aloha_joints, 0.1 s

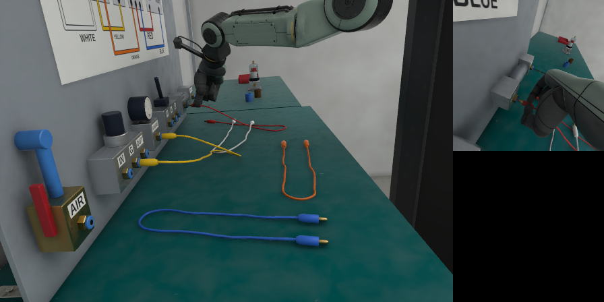R joints 82 16 76 -20 -59 67, 133 -633 74, 28 -21 -94, -73 -68 -6, 0, tips 23 45 128, 24 68 130, 8 54 76, -14 52 67. Torso joints 779. Base. Camera 721 157 280, -62 -71 -34, -73 68 -8
[1.436, 0.282, 1.332, -0.345, -1.037, 1.166, 0.00, 0.023, 0.045, 0.128, 0.024, 0.068, 0.130, 0.008, 0.054, 0.076, -0.014, 0.052, 0.067, 0.779, 0.000, 0.000, 0.000]

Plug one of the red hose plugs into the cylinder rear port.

[1.431, 0.293, 1.317, -0.348, -1.034, 1.173, 0.00, 0.024, 0.052, 0.125, 0.026, 0.060, 0.126, 0.008, 0.054, 0.075, -0.014, 0.052, 0.067, 0.779, 0.000, 0.000, 0.000]
